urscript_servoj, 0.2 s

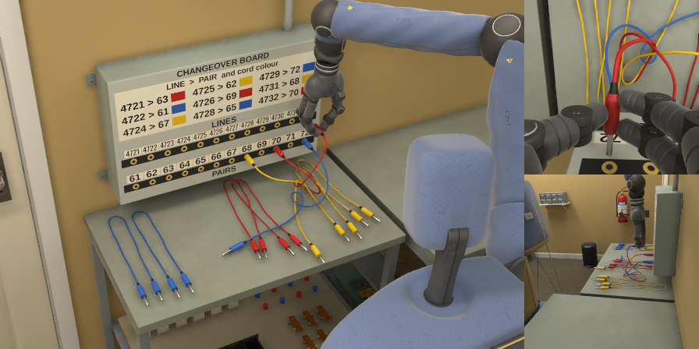R joints 124 34 -129 80 -74 28 44, 911 -357 219, 6 -1 -100, 5 100 0, 8, tips 0 -15 176, 15 16 178, -15 15 178. Torso joints 597. Base. Camera -484 616 1312, 69 -40 -60, -48 -88 3
servoj([2.1615, 0.5884, -2.2475, 1.3889, -1.2965, 0.4808, 0.7732])
rq_move(242)
set_thumb([0.000, -0.015, 0.176])
set_index([0.015, 0.016, 0.178])
set_middle([-0.015, 0.015, 0.178])
set_torso([0.597])
set_base([0.000, 0.000, 0.0000])

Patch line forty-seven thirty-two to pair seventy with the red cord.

servoj([2.1642, 0.5881, -2.2493, 1.3922, -1.2952, 0.4764, 0.7755])
rq_move(255)
set_thumb([0.000, -0.002, 0.170])
set_index([0.015, 0.006, 0.174])
set_middle([-0.015, 0.004, 0.173])
set_base([0.000, 0.000, 0.0005])
